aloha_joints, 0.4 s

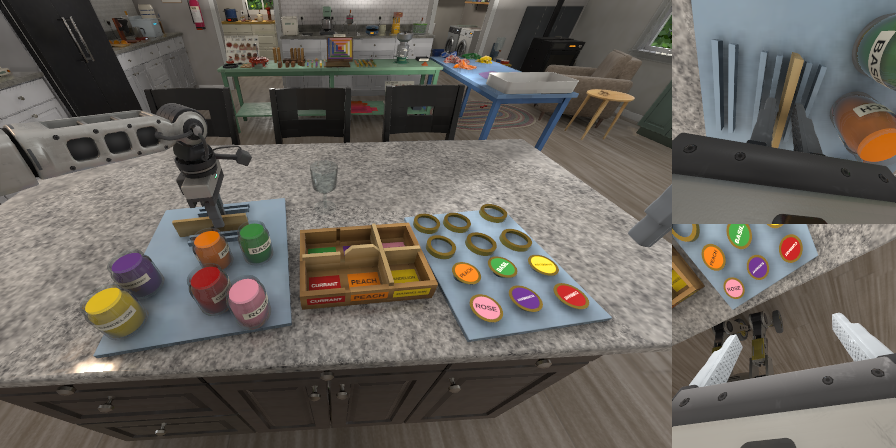R joints 119 72 -92 112 -72 110 -137, 357 -329 248, 0 0 -100, 0 -100 0, 110. L joints 91 52 -99 78 -88 82 -46, 516 341 53, 0 0 -100, -95 -32 0, 21. Torso joints 356. Base. Head 9 42. Camera 123 13 427, 74 12 -67, 16 -99 0
[1.585, 0.906, -1.725, 1.354, -1.535, 1.434, -0.799, 0.19, 2.075, 1.257, -1.610, 1.954, -1.249, 1.915, -2.391, 1.00, 0.356, 0.000, 0.000, 0.000, 0.156, 0.730]

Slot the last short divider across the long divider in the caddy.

[1.577, 0.903, -1.744, 1.349, -1.533, 1.407, -0.800, 0.19, 2.077, 1.255, -1.609, 1.951, -1.247, 1.919, -2.391, 1.00, 0.354, 0.000, 0.000, 0.000, 0.158, 0.730]
